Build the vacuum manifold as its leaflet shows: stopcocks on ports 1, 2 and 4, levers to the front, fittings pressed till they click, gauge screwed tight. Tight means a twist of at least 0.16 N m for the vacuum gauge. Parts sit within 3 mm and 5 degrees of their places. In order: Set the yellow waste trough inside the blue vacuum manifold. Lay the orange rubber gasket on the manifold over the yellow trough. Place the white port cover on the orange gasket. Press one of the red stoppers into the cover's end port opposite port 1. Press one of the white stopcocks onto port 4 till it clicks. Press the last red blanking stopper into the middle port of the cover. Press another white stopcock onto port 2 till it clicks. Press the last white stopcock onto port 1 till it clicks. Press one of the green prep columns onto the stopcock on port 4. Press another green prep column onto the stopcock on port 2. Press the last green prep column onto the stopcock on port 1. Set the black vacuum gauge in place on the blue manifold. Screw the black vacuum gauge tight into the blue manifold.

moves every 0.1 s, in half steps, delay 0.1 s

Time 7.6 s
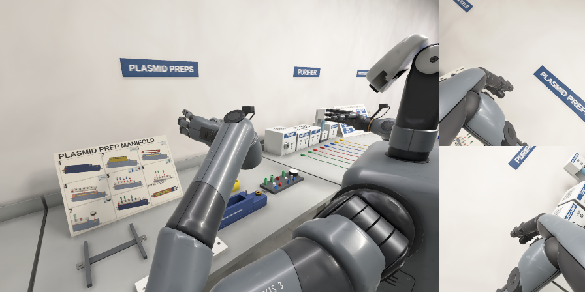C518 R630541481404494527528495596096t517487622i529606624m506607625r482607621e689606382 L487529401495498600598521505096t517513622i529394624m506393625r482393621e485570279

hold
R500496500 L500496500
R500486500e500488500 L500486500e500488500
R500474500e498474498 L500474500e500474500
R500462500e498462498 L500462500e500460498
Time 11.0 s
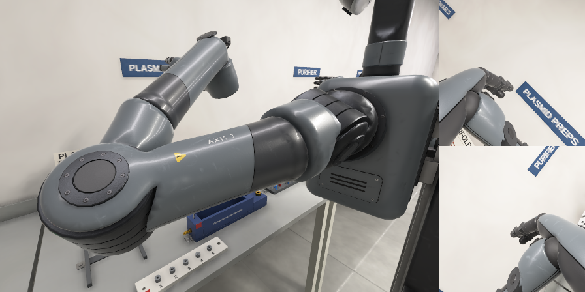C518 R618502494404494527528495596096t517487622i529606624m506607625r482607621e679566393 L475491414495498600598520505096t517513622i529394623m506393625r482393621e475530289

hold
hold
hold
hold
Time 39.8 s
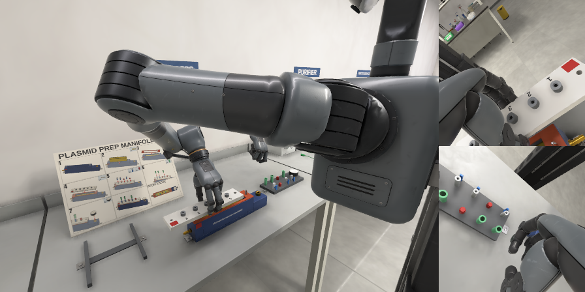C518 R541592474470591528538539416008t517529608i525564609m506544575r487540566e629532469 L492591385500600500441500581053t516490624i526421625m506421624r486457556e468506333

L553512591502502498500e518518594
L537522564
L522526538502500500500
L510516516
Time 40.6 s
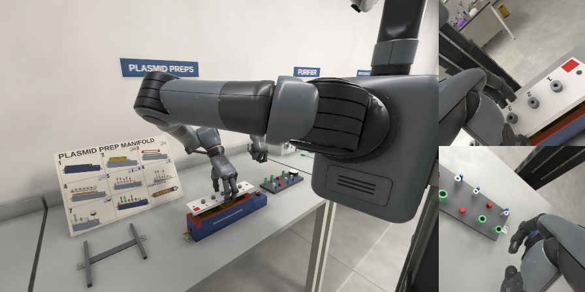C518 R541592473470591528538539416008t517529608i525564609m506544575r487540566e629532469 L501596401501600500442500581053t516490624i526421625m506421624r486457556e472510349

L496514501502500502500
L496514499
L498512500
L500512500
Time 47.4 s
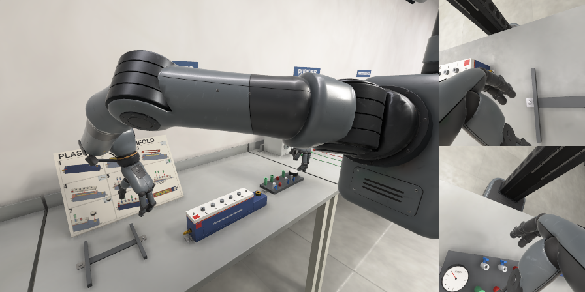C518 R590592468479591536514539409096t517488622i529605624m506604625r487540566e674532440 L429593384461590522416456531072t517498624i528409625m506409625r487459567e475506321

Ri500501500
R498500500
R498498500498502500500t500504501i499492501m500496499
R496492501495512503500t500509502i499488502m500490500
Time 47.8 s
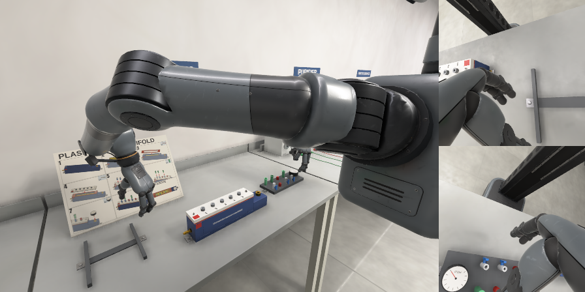C518 R590592468479591535513538409096t516487622i529604624m506606625r487540566e673532440 L429593384461590522416456531072t517498624i528409625m506409625r487459567e475506321

R493488503491526507500t500513502i499489501m500488500
R489494506482544511500t500513501i499494498m500488500
R484502510475562514500m500488500
R482510509474572514500i500496499m500488500
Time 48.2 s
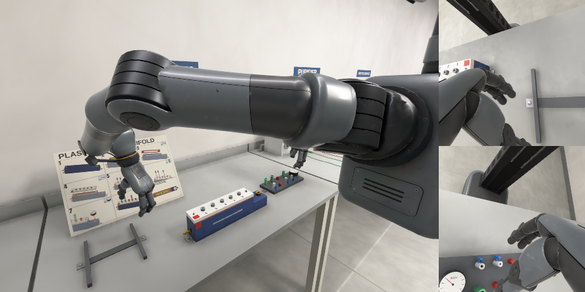C518 R587591469482594530481527406071t517503625i528590625m506591625r487540566e675533439 L429593384461590522416456531072t517498624i528409625m506409625r487459567e475506321

R480514511474578514500t500503498i499491500m500488500
R478516511474580512500t500509499i499488500m500488500e520508487
R478518511474582510500t500511500i499489500m500488500
R478520511476584508500t500512500i499489500m500488500
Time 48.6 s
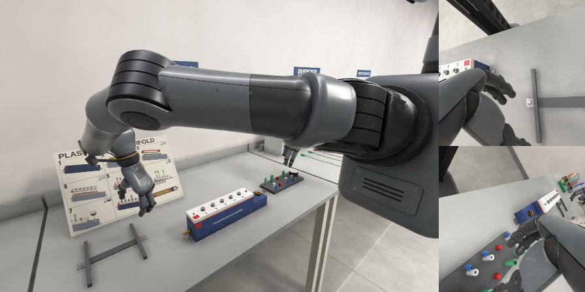C518 R583594471489598519429505430051t517510623i526579625m506576625r487540566e678536436 L429593384461590522416456531072t517498624i528409625m506409625r487459567e475506321

R478524511479582505500t500511500i499488500m500488500
R478526511481582503500t500510500i499488500m500495500
R478528511484578501500t500510500i499494500m500495500
R478528509486574500500m500499500
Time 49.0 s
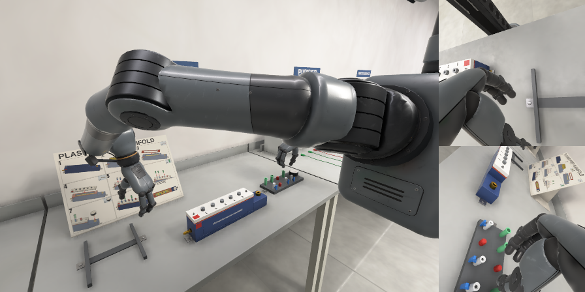C518 R578600473496600508401497484027t517523624i525566625m506566625r487540566e681538434 L429593384461590522416456531072t517498624i528409625m506409625r487459567e475506321

R478530509488566498500t500502499i500497499m500496499r500500499
R479530507492556497500t500501500i500498500m500499500r500500501
R481532507494546497500m500499500r500500501
R485538506498530498500t500505499i500498499m500499499r500500499
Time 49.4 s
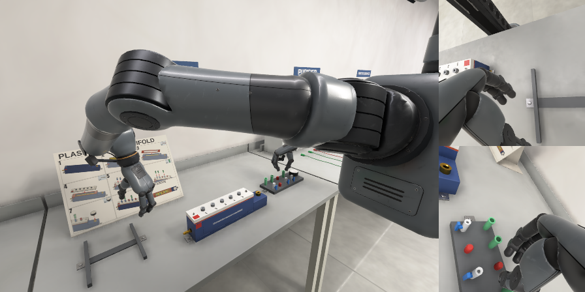C518 R574606475500600500404499527021t517526623i525564625m506564625r487540567e678544433 L429593384461590522416456531072t517498624i528409625m506409625r487459567e475506321

R487538504500514500500t500503500i500500499m500501500r500500499
R494524501500504500500i500499500m500499500
Rt501504500i500498500m500498500r500500498
Rt500499500i500501500m500501500r500500499
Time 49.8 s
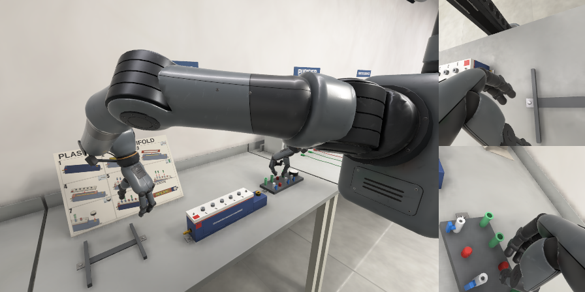C518 R572611476500600500406500533015t517530623i525562624m506562624r487540565e676548433 L429593384461590522416456531072t517498624i528409625m506409625r487459567e475506321

Rt500500501i500502500m500501500r500500501
R500504500t500502500i500498500m500497500
R495514503502500500500t500504500
R493524503502498500500t500506500i500496500m500496500
R496526501i500497500m500496500
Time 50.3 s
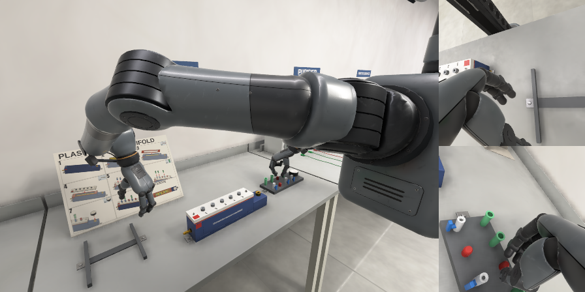C518 R572613476500600500406500533012t517532623i525561624m506560624r487540566e675550433 L429593384461590522416456531072t517498624i528409625m506409625r487459567e475506321

R498520500t500504500i500497500m500496500
R502512500t500505500i500496500m500496500
Rt500501499i500499500m500501500
Rt501509497i500497499m500497498r500500499
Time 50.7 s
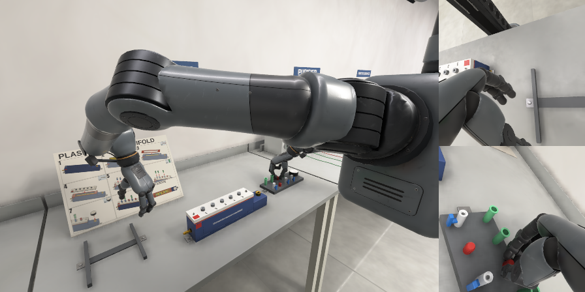C518 R571617476500600501405499532006t517535624i524558625m506557625r487540566e674551432 L429593384461590522416456531072t517498624i528409625m506409625r487459567e475506321

Rt502516494i500494497m500493496r500500497
R500494500t502521492i499491496m500490495
R500472500m500491496r500500497e507482507
R495448495504500503500t502518493r500500497e511474508
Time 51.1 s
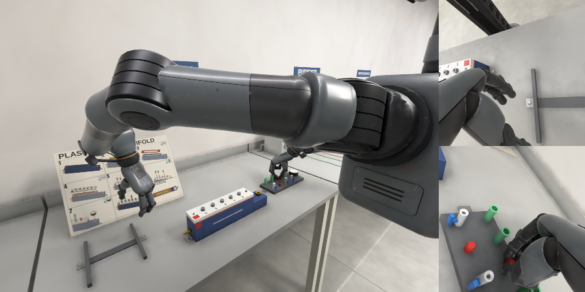C518 R572616476500600501405500532003t517538623i525558624m506557624r487540564e675549433 L429593384461590522416456531072t517498624i528409625m506409625r487459567e475506321

R487434482509500507500r500500497
R475430466518500515500r500500497
R460436445530500527500
R445444427535500536500r500501497
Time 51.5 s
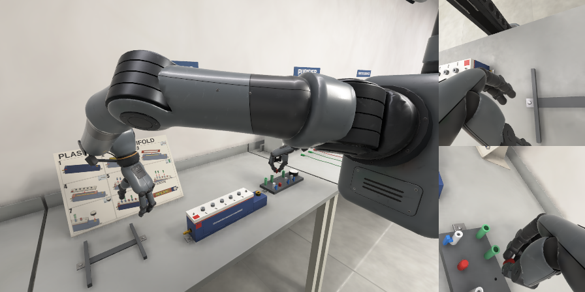C518 R567602472492599511406489532003t517538623i525558624m506556624r487540560e680549430 L429593384462590522416456531072t517498624i528409625m506409625r487459567e475506321

R433452413529500537500
R423460407519498531500
R414468404506498523500i499491497r500501499
R410476401494498513500
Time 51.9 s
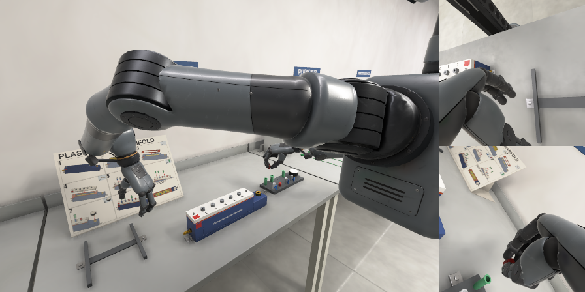C518 R552592453469591528412461527003t517538623i525558624m506556624r487541558e674568420 L430593384461590522416456531072t517498624i528409625m506409625r487459567e475506321

R410482401489496506500
R412486401486496500500
R414492406480498485500
R416498414475500468500
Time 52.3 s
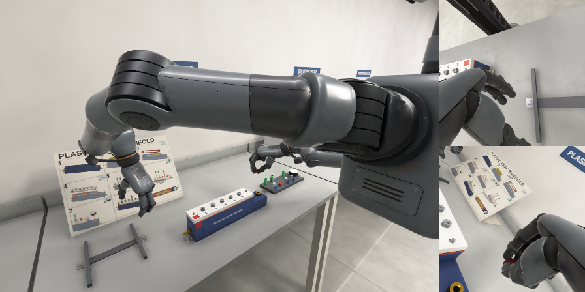C518 R532589432466592519412462529003t517538623i525558624m506556624r487542557e653576419 L429593384461590522416456531072t517498624i528409625m506409625r487459567e475506321

R423502423474500458500
R435508435478500456500
R455514452487498468500
R474516470495498483500
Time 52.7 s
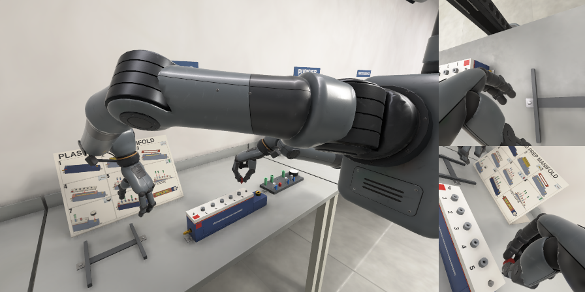C518 R517590416495600502406495533003t517538623i525558624m506556624r487542557e626572422 L429593384461590522416456531072t517498624i528409625m506409625r487459567e475506321

L504496501
hold
R502500502
hold
